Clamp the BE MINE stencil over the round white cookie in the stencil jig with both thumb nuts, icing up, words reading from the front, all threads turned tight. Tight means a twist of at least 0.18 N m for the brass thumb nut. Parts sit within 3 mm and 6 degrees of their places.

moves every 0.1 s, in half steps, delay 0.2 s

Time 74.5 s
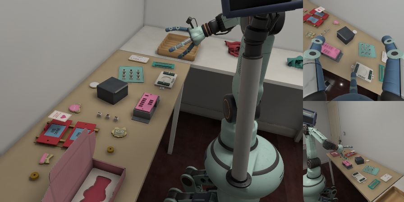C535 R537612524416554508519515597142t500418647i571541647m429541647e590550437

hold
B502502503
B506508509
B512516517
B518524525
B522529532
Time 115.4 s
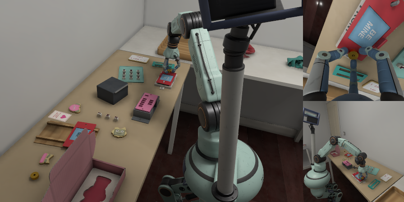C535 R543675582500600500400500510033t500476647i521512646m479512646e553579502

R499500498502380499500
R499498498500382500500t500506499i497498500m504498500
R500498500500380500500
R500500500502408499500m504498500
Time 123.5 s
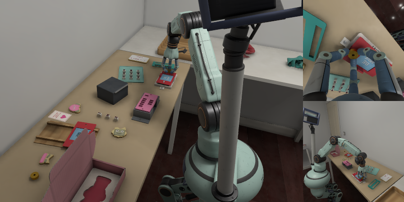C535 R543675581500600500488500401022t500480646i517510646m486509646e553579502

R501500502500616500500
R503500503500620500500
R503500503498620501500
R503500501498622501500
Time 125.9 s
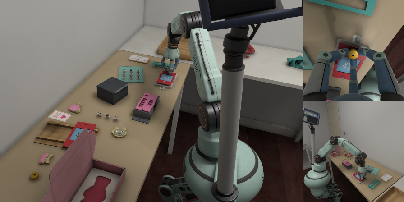C535 R543675581500600500583500444021t500479646i516510646m486508646e553579502

R499500503500570500500t500497500i503502500m497501500
R501500502500526500500t500497500
R500500500
Rt500501500
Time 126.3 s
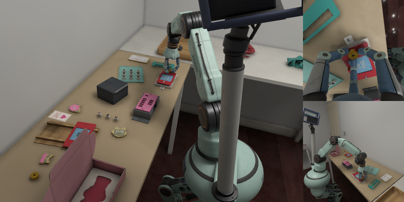C535 R543675581501600500532500405026t500477646i518511646m483510647e552579502

hold
hold
R500500500500450500500
R500500500500400500500
R502500499500382500500t500499500i501500500m497502500
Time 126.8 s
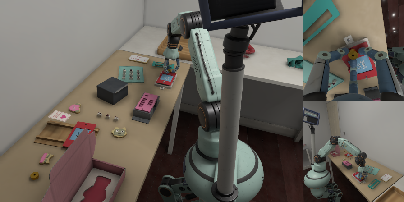C535 R543675581501600500536500407028t500478646i519512646m482510646e553579502

R502500499500380500500
R502500499500380500500i502500500m497502500
R501500502500380500500t500499500
R501500502500380500500
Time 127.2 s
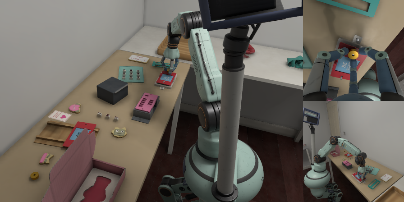C535 R543675581501600500595500468030t500477646i520512646m480511646e553579502

R503500501500380500500
R502500499500380500500
R500500500500380500500
R499500503500380500500
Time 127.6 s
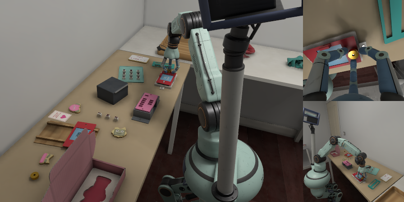C535 R544675581500600500584500554032t500476646i521512646m479512646e553579502

R499500503500378500500
R501500502500380500500
R500500500500380500500
R500500500500380500500
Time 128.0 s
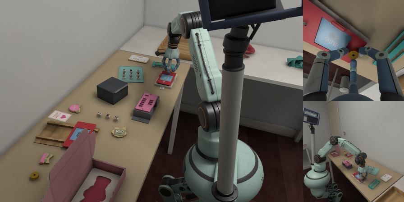C535 R544675582500600500510500600032t500476646i521512647m479512646e553579502

R498500501500380500500
R498500501500380500500
R498502501500382500500
R498500501500380500500
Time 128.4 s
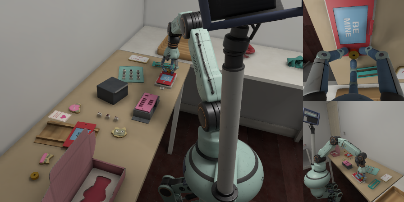C535 R543675582500600500428500570032t500476646i521512647m479512646e553579502

R500500500502380499500
R499500498502378499500
R499500498500380500500
R499500498500380500500
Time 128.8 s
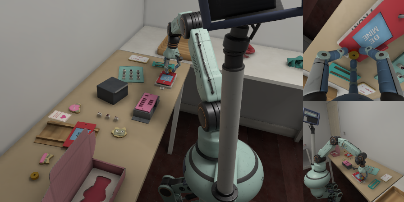C535 R543675582500600500401500487032t500476646i521512646m479512646e553579502

R500500500500380500500t500504500i496498500m504498500
R499500498500380500500
R499500498500388500500t500504500i496498500m504498500
R500500500502430499500t500504500i496498500m504498500
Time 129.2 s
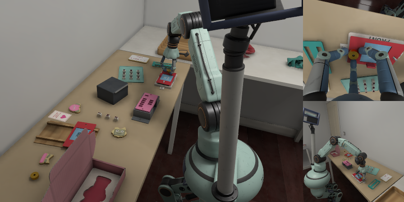C535 R543675582500600499448500415029t500478646i520511647m481511646e553579502

R500500500502474499500t500499500i496498500m504498500
R499500498500496500500t500501499i498499499m502499499
Rt500504498i494496497m506497497
R500500500500508500500t500509497i491495495m509495495
